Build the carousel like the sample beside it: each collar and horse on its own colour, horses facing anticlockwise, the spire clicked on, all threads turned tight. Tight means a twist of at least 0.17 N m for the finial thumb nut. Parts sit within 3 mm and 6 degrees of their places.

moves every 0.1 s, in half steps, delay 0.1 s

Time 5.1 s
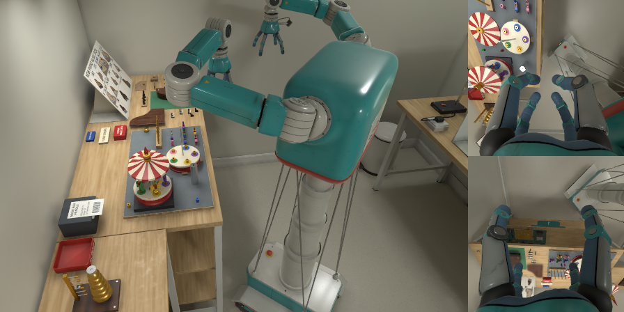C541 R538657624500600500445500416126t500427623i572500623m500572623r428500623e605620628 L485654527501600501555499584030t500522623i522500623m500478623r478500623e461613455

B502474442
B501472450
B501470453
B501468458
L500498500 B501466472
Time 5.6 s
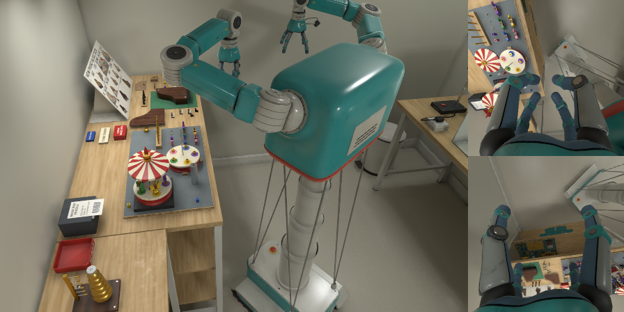C541 R567657629500600500428500431126t500427623i572500623m500572623r428500623e634620617 L493654546501600501573499569030t500522623i522500623m500478623r478500623e454613484

R496498500 B500464483
B499463492
B501463494
B507463482
B517461477
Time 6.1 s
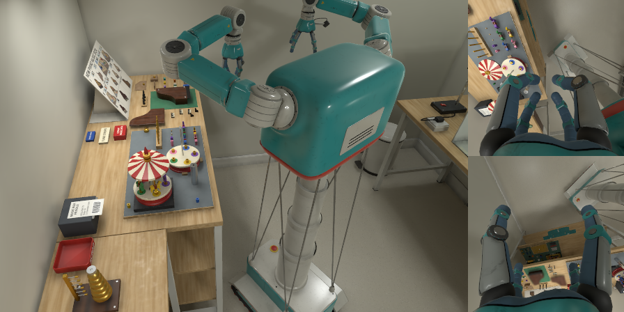C541 R577657629500600500422500437126t500427623i572500623m500572623r428500623e643620612 L496654553501600501578499563030t500522623i522500623m500478623r478500623e452613495

B525461470
B531462462
B533461459
B529459467
B523458479
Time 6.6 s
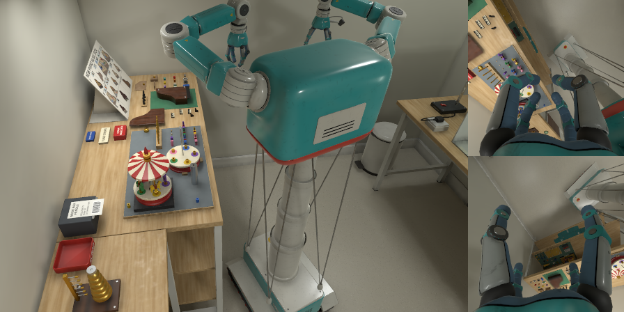C541 R595657640500600500411500454126t500427623i572500623m500572623r428500623e657620609 L501655582501600500589499546030t500522623i522500623m500478623r478500623e447613531

B514456496
hold
R501494490
R499494492
hold
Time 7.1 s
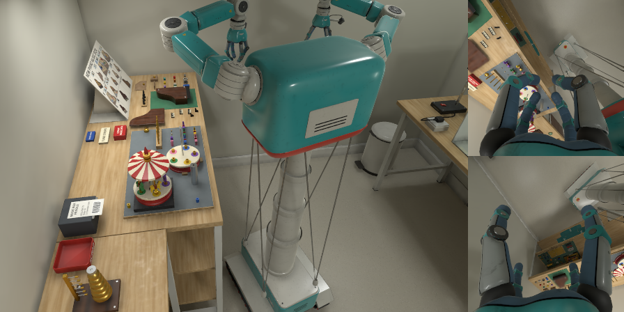C541 R594657645500600500411500455126t500427623i572500623m500572623r428500623e657620612 L499654588501600500590499544030t500522623i522500623m500478623r478500623e444613543

hold
hold
hold
hold
hold
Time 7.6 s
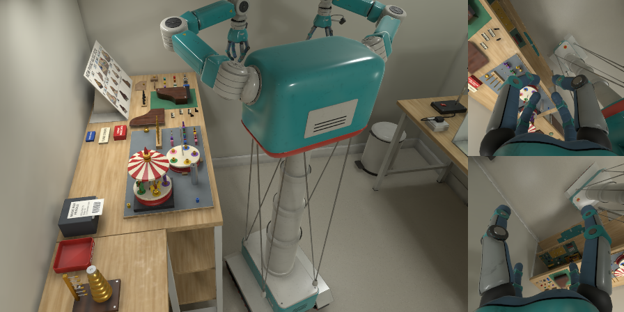C541 R596657645500600500410500457126t500427623i572500623m500572623r428500623e658620611 L500655589501600500590499543030t500522623i522500623m500478623r478500623e444613544

hold
L488506495500502500500 B500500500
L473514486500506500500
L450532479500512500500
R509496495500502500500 L442548475500518500500
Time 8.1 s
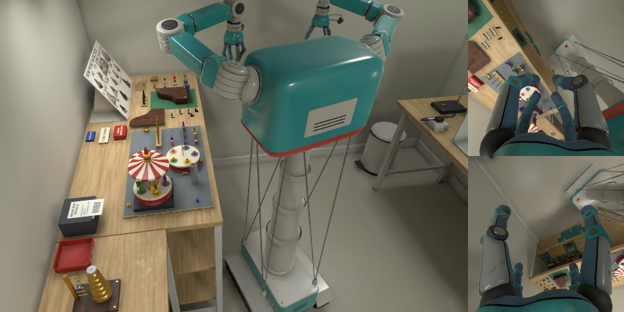C541 R594657647500600500410500456126t500427623i572500623m500572623r428500623e657620613 L495657589501600500591499540030t500522623i522500623m500478623r478500623e441614542

L437554466500522500500
R503496494 L427558463500524500500
R494498501500498500500 L417562464500526500500
L419562467500528500500
R498498500 L421560465500530500500
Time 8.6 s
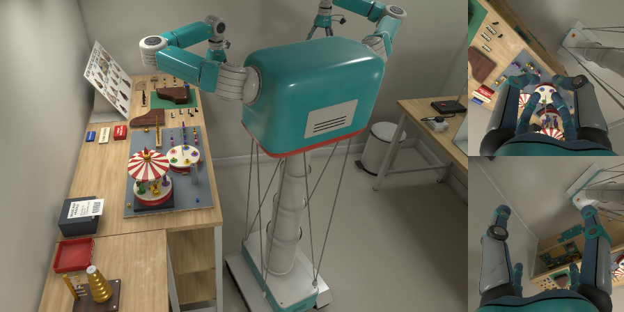C541 R596657645500600500410500457126t500427623i572500623m500572623r428500623e658620611 L476674580501600500598499519030t500522623i522500623m500478623r478500623e428624527

L423556461500532500500
L423556463500534500500
L421558465500534500500
L421556467500534500500
L421554467500534500500
